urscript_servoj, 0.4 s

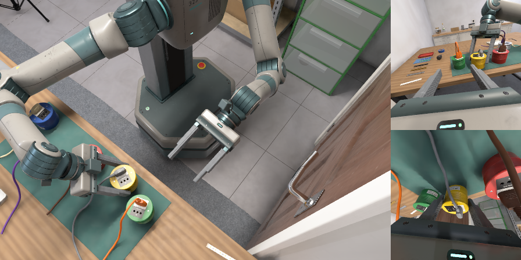R joints 118 115 -102 115 112 -85 -50, 351 -555 824, 34 45 -82, -81 59 -1, 74. L joints 45 -14 -56 98 -129 54 -9, 459 -410 873, 3 -97 -24, -100 -3 0, 90. Torso joints 503. Camera 689 -588 1719, -31 30 -90, 69 72 0
servoj([2.0624, 2.0053, -1.7741, 2.0130, 1.9540, -1.4910, -0.8761]) # right
rq_move(108) # right
servoj([0.7932, -0.2426, -0.9736, 1.7144, -2.2525, 0.9366, -0.1567]) # left
rq_move(76) # left
set_torso([0.503])

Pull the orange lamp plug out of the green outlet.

servoj([2.0539, 2.0355, -1.7775, 2.1061, 1.9145, -1.4240, -0.7415]) # right
rq_move(127) # right
servoj([0.7914, -0.2422, -0.9749, 1.7129, -2.2531, 0.9351, -0.1580]) # left
